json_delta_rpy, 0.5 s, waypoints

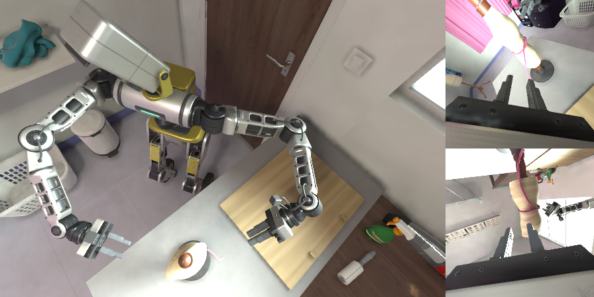R 546 97 1042, 0 100 -4, -100 0 0, 30. L 385 473 1098, 64 -61 -47, -67 -14 -73, 30. Base. Camera 489 351 1827, -45 -8 -89, -32 94 8

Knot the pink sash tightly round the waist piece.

{"right": {"position": {"x": -0.2, "y": -27.9, "z": 12.7}, "rotation": {"roll": 0.1, "pitch": 0.0, "yaw": 0.5}}, "left": {"position": {"x": -18.1, "y": 16.7, "z": 24.8}, "rotation": {"roll": 0.0, "pitch": -0.1, "yaw": -0.1}}}
